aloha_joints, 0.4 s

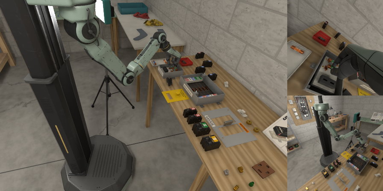R joints -45 27 100 -19 -94 26, 561 408 68, 0 0 -100, 98 21 0, 0, tips 19 44 149, 22 70 151, 8 54 77, -13 51 68. Torso joints 615. Base. Camera 341 -741 735, 1 76 -65, 100 2 4
[-0.783, 0.471, 1.739, -0.333, -1.640, 0.447, 0.00, 0.019, 0.044, 0.149, 0.022, 0.070, 0.151, 0.008, 0.054, 0.077, -0.013, 0.051, 0.068, 0.615, 0.000, 0.000, 0.000]

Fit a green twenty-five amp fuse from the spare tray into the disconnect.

[-0.794, 0.467, 1.721, -0.366, -1.637, 0.503, 0.00, 0.022, 0.057, 0.145, 0.024, 0.056, 0.146, 0.008, 0.054, 0.076, -0.013, 0.051, 0.068, 0.615, 0.000, 0.000, 0.000]
